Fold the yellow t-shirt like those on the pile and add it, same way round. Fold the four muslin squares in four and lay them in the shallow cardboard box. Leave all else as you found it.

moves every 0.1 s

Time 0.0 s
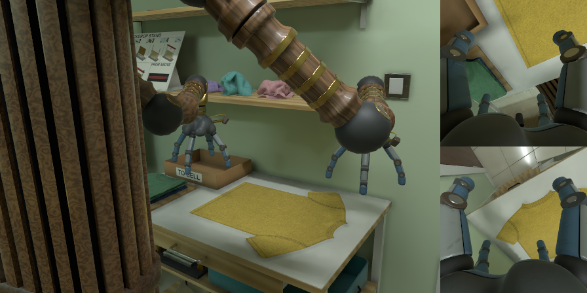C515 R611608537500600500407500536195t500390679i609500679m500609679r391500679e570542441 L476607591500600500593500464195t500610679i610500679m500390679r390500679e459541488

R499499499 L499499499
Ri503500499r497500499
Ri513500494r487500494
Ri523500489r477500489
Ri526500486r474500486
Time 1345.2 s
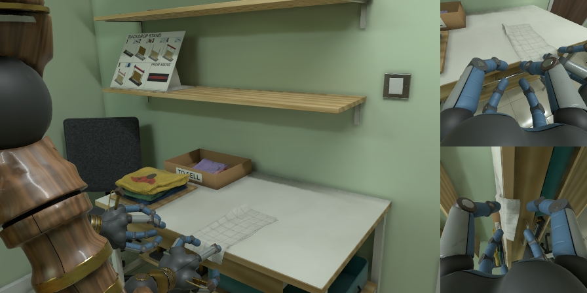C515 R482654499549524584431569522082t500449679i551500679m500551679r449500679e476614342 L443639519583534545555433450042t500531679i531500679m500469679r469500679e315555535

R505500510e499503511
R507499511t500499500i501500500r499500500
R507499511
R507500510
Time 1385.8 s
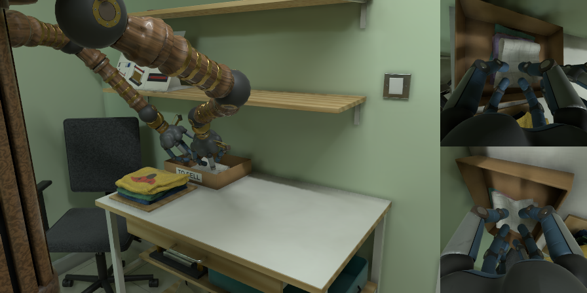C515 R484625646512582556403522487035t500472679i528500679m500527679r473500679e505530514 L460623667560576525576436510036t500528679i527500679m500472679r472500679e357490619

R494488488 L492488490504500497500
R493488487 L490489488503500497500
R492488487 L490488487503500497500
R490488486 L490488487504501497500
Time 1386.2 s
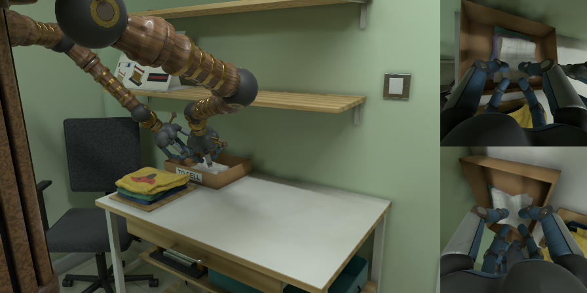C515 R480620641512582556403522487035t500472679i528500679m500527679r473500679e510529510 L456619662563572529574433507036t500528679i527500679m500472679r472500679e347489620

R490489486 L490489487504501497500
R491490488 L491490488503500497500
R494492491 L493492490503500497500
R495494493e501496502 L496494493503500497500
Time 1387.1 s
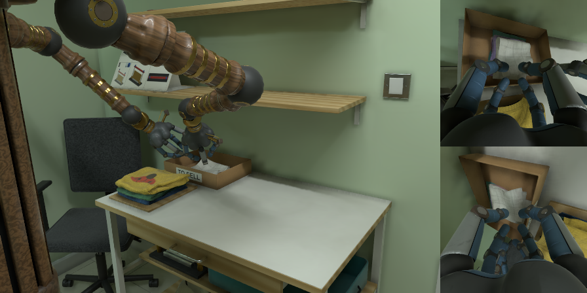C515 R476616636512582555403522487035t500472679i528500679m500527679r473500679e514527507 L452614657567566534569428501036t500528679i527500679m500472679r472500679e334492619

hold
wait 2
R501499499
hold
R500498499
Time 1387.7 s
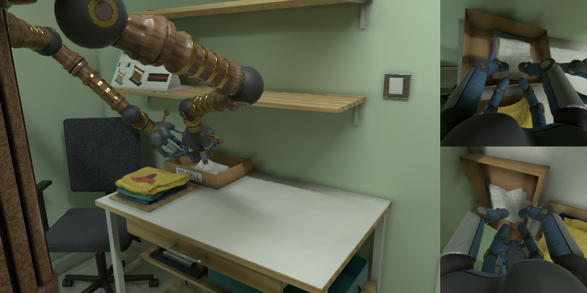C515 R477616636512582555403522487035t500472679i528500679m500527679r473500679e514527507 L452614657567566534569428501036t500528679i527500679m500472679r472500679e334492619

hold
R499498498t500499500i501500500m500502500r498500500 L500498498t500501500i502500500m500499500r499500500
R499496494 L497495496
R498492489t500498500i502500500 L493492493t500502500i502500500m500498500r498500500
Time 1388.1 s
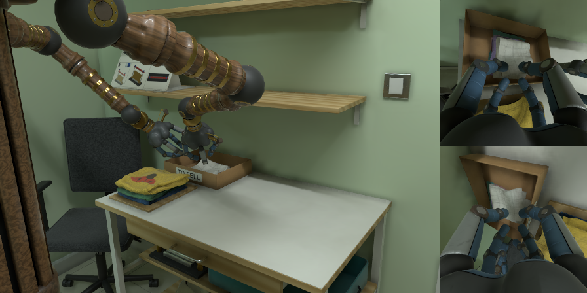C515 R476614635512582555403522487037t500471679i529500679m500529679r471500679e514527507 L451613656567566534569428501037t500528679i529500679m500471679r471500679e334491619

R496486483t500497500i503500500m500503500r497500500 L490488489t500503500i503500500m500497500r497500500
R495483479t500498500i502500500m500502500r498500500 L488485486i502500500m500498500r498500500
R495483478t500496500i504500500m500505500r495500500 L487483486t500504500i504500500m500496500r496500500
R495483478t500498500i502500500m500502500r498500500 L487483486t500502500i502500500m500498500r498500500
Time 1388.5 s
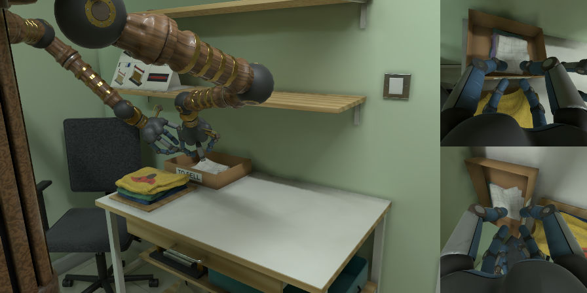C515 R474607626512582556403522487045t500468679i532500679m500532679r468500679e520525501 L446607651567566534569428501045t500532679i532500679m500468679r468500679e329484619

R495483478t500495500i505500500m500505500r495500500 L488484486t500505500i505500500m500495500r495500500
R496484478t500499500i502500500m500502500r498500500 L488484486t500502500i502500500m500498500r498500500
R496484478t500495500i506500500m500506500r494500500e510491492 L488484485t500505500i506500500m500494500r494500500
R497483478t500499500i502500500m500502500r498500500 L488484485t500502500i502500500m500498500r498500500
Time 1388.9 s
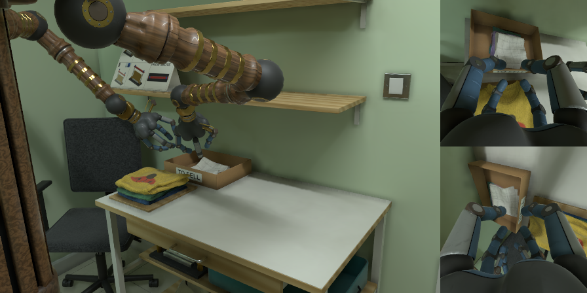C515 R472600617512582556403522488053t500463679i536500679m500537679r463500679e525523496 L440600645567566534569428501054t500537679i536500679m500464679r463500679e323477618

R497484477t500494500i506500500m500506500r494500500 L488484485t500505500i506500500m500494500r494500500
R497485477t500498500i502500500m500502500r498500500 L489484484t500502500i502500500m500498500r498500500
R497484477t500494500i506500500m500506500r494500500 L489484484t500505500i506500500m500494500r494500500
R498484477t500499500i502500500m500502500r498500500 L490484484t500502500i502500500m500498500r498500500
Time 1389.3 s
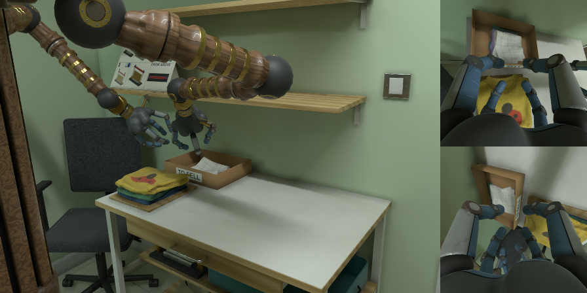C515 R471593607512582556403522487063t500459679i541500679m500541679r459500679e530520490 L435593638567566534569428501063t500541679i541500679m500459679r459500679e318470617

R497484477t500495500i506500500m500505500r495500500 L490484485t500505500i506500500m500494500r495500500
R498484477t500498500i502500500m500502500r498500500 L490484484t500502500i502500500m500498500r498500500
R499485477t500494500i505500500m500506500r494500500 L490484484t500505500i505500500m500494500r494500500
R499485477t500499500i501500500m500502500r498500500 L490485484t500502500i502500500m500498500r498500500
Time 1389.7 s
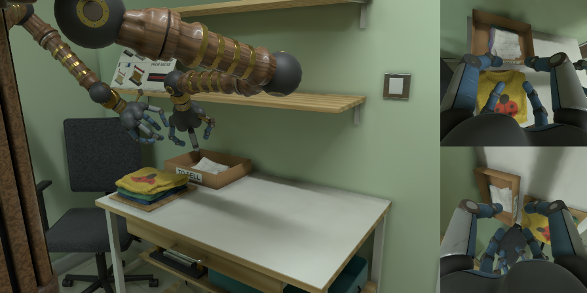C515 R471586597512582556403522487072t500454679i545500679m500546679r454500679e534518484 L430586632567566534569428501072t500546679i545500679m500454679r454500679e314463615

R499485476t500495500i505500500m500505500r495500500 L490485484t500505500i506500500m500495500r495500500e488492495
R499484476t500499500i502500500m500501500r499500500 L490484483t500502500i502500500m500498500r498500500e484497494
R500485476t500494500i506500500m500506500r494500500 L490484483t500505500i505500500m500495500r494500500e486493495
R500485477t500499500i502500500m500501500r499500500 L491484484t500502500i502500500m500498500r498500500e488494495
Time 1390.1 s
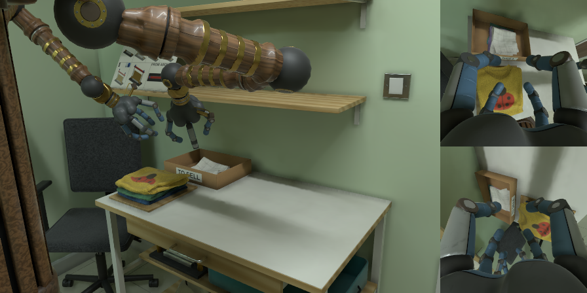C515 R471580586512582556403522487080t500450679i550500679m500550679r450500679e538515478 L426580625567566534569428501080t500550679i550500679m500450679r450500679e308459612

R500487479t500495500i505500500m500505500r495500500 L493487485t500505500i505500500m500495500r495500500e489495496
R500489481t500499500i501500500m500502500r499500500 L494489486t500502500i502500500m500498500r498500500e490498496
R501492486t500496500i504500500m500504500r496500500 L495491490t500503500i504500500m500496500r496500500e492497497
R500495490 L497493492e497498498
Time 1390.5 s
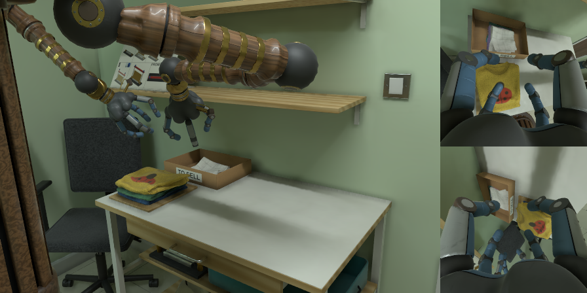C515 R471575580512582556403522487087t500447679i553500679m500553679r447500679e541513473 L423575620567566534569428501088t500554679i554500679m500446679r446500679e303457610

R500497494 Le500498500
hold
hold
hold
hold
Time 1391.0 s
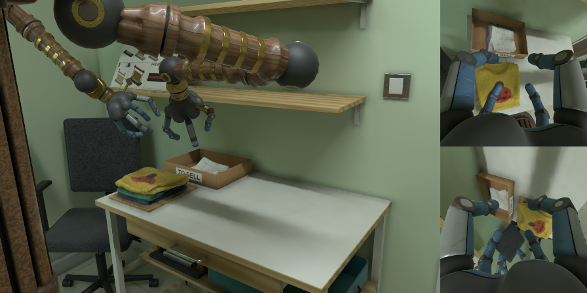C515 R471575579512582555403522487089t500445679i555500679m500554679r446500679e541512472 L423575619567566534569428501090t500554679i555500679m500445679r445500679e302456609

hold
L500499498
L500500498
hold
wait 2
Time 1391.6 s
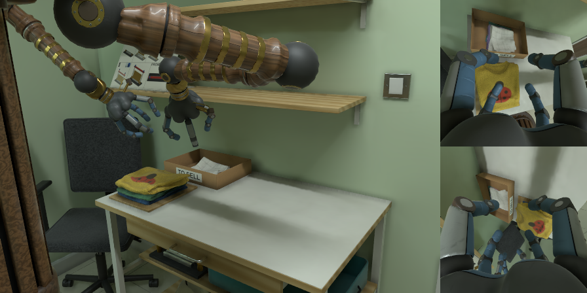C515 R471575579512582555403522487089t500445679i555500679m500554679r446500679e541512472 L423575619567566534569428501090t500554679i555500679m500445679r445500679e302457609

hold
hold
hold
hold
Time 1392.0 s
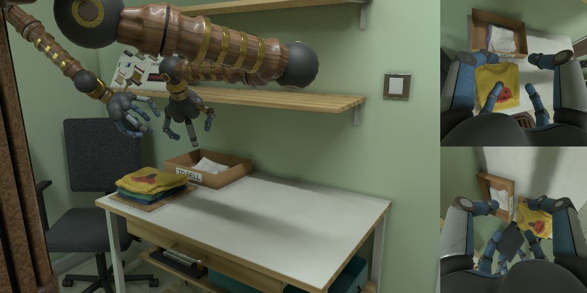C515 R471575579512582555403522487089t500445679i555500679m500554679r446500679e541512472 L423575619567566534569428501090t500554679i555500679m500445679r445500679e302457609

hold
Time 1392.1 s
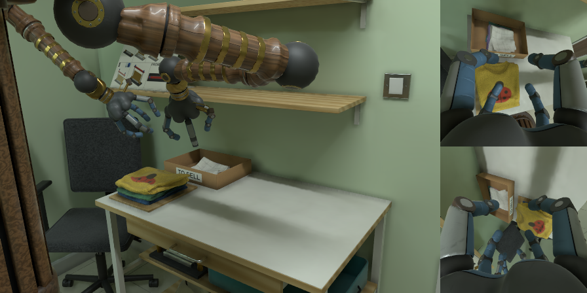C515 R471575579512582555403522487089t500445679i555500679m500554679r446500679e541512472 L423575619567566534569428501090t500554679i555500679m500445679r445500679e302457609

hold
hold
hold
hold
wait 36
done
